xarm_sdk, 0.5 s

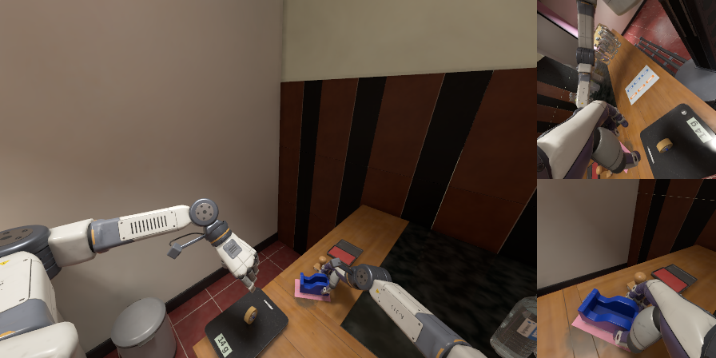R 674 146 42, -19 44 -88, 92 40 0, 46, tips 15 17 124, 21 77 125, 4 78 126, -13 78 121, -28 74 109. L 425 307 208, 25 -5 -97, 20 98 0, 30, tips 15 -16 125, 15 -78 126, 7 -44 74, -10 -41 66, -21 -39 59. Base. Camera 129 48 679, 79 48 -39, 52 -85 0
right.set_servo_cartesian([674.0, 146.3, 41.9, -179.9, -28.7, 113.5])
right.set_gripper_position(409)
right.move_thumb(14.6, 16.6, 124.4)
right.move_index(20.8, 77.5, 125.4)
right.move_middle(4.0, 78.0, 125.7)
right.move_ring(-13.1, 77.9, 121.1)
right.move_little(-27.8, 74.3, 109.4)
left.set_servo_cartesian([425.1, 306.9, 207.8, -180.0, 14.8, 168.7])
left.set_gripper_position(263)
left.move_thumb(15.0, -16.0, 124.7)
left.move_index(15.3, -77.6, 125.6)
left.move_middle(6.5, -43.8, 74.4)
left.move_ring(-10.0, -40.5, 65.7)
left.move_little(-21.0, -39.4, 59.3)
base.move(0.0, 0.0, 0.0)

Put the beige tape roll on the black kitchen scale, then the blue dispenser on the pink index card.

right.set_servo_cartesian([669.4, 151.8, 37.9, -180.0, -30.5, 113.5])
right.set_gripper_position(276)
right.move_thumb(16.3, 47.7, 116.3)
right.move_index(20.2, 60.5, 122.2)
right.move_middle(4.7, 69.0, 124.2)
right.move_ring(-12.5, 72.5, 121.0)
right.move_little(-27.8, 74.2, 109.4)
left.set_servo_cartesian([424.9, 306.8, 208.2, -180.0, 14.9, 168.7])
left.set_gripper_position(260)
left.move_thumb(15.5, -16.1, 124.6)
left.move_index(15.3, -77.7, 125.6)
left.move_middle(6.5, -43.8, 74.5)
left.move_ring(-10.0, -40.5, 65.9)
left.move_little(-21.5, -39.4, 58.6)
base.move(0.0, -0.1, 0.0)
